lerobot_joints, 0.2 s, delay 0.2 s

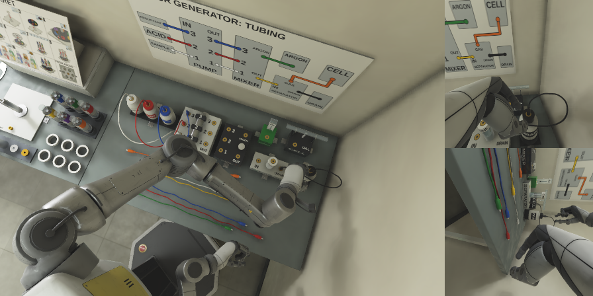R joints -10 14 -61 98 -66 -81 29, 366 -140 75, 31 -76 -58, 93 38 0, 9, tips 16 33 134, 16 68 135, 7 47 80, -11 43 71. L joints 55 15 -77 81 6 -82 139, 716 -54 214, 39 -34 -86, -73 -69 -6, 14, tips 15 -29 134, 16 -72 135, 7 -47 80, -11 -43 71. Torso joints 922. Base. Camera 401 36 1231, 15 18 -97, 77 -64 0
{"right_j1.pos": -10.4, "right_j2.pos": 14.2, "right_j3.pos": -61.4, "right_j4.pos": 97.8, "right_j5.pos": -65.6, "right_j6.pos": -81.1, "right_j7.pos": 29.1, "right_grip.pos": 8, "right_thumb_x.pos": 15.6, "right_thumb_y.pos": 32.6, "right_thumb_z.pos": 134.0, "right_index_x.pos": 16.5, "right_index_y.pos": 68.1, "right_index_z.pos": 134.9, "right_middle_x.pos": 6.8, "right_middle_y.pos": 46.9, "right_middle_z.pos": 80.3, "right_ring_x.pos": -10.8, "right_ring_y.pos": 43.3, "right_ring_z.pos": 71.1, "left_j1.pos": 55.0, "left_j2.pos": 15.3, "left_j3.pos": -77.1, "left_j4.pos": 81.4, "left_j5.pos": 6.4, "left_j6.pos": -81.7, "left_j7.pos": 138.7, "left_grip.pos": 13, "left_thumb_x.pos": 15.1, "left_thumb_y.pos": -29.3, "left_thumb_z.pos": 134.3, "left_index_x.pos": 16.3, "left_index_y.pos": -72.1, "left_index_z.pos": 135.4, "left_middle_x.pos": 6.7, "left_middle_y.pos": -46.6, "left_middle_z.pos": 79.8, "left_ring_x.pos": -10.6, "left_ring_y.pos": -43.3, "left_ring_z.pos": 71.1, "t1.pos": 921.5, "forward.pos": 0.0, "left.pos": 0.0, "turn_left.pos": 0.0}

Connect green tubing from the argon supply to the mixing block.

{"right_j1.pos": -10.4, "right_j2.pos": 14.1, "right_j3.pos": -61.4, "right_j4.pos": 97.7, "right_j5.pos": -65.6, "right_j6.pos": -81.0, "right_j7.pos": 29.1, "right_grip.pos": 9, "right_thumb_x.pos": 15.2, "right_thumb_y.pos": 32.5, "right_thumb_z.pos": 134.0, "right_index_x.pos": 15.9, "right_index_y.pos": 68.8, "right_index_z.pos": 134.9, "right_middle_x.pos": 6.7, "right_middle_y.pos": 46.8, "right_middle_z.pos": 80.6, "right_ring_x.pos": -10.9, "right_ring_y.pos": 43.3, "right_ring_z.pos": 71.2, "left_j1.pos": 41.4, "left_j2.pos": 15.2, "left_j3.pos": -70.4, "left_j4.pos": 90.9, "left_j5.pos": -9.9, "left_j6.pos": -77.1, "left_j7.pos": 112.1, "left_grip.pos": 14, "left_thumb_x.pos": 14.6, "left_thumb_y.pos": -29.5, "left_thumb_z.pos": 134.2, "left_index_x.pos": 15.9, "left_index_y.pos": -71.9, "left_index_z.pos": 135.3, "left_middle_x.pos": 6.6, "left_middle_y.pos": -46.8, "left_middle_z.pos": 79.5, "left_ring_x.pos": -10.6, "left_ring_y.pos": -43.3, "left_ring_z.pos": 71.2, "t1.pos": 921.7, "forward.pos": 0.0, "left.pos": 0.0, "turn_left.pos": 0.0}
